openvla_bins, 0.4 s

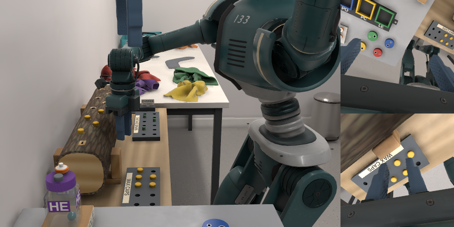R -130 56 1107, -1 94 34, 38 -31 87, 28. L -66 -128 620, 0 94 34, -24 -33 91, 110. Base. Camera 571, 0 -94 -34

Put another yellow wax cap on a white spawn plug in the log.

152 187 102 128 128 128 65 128 128 128 128 128 128 255 128 128 128
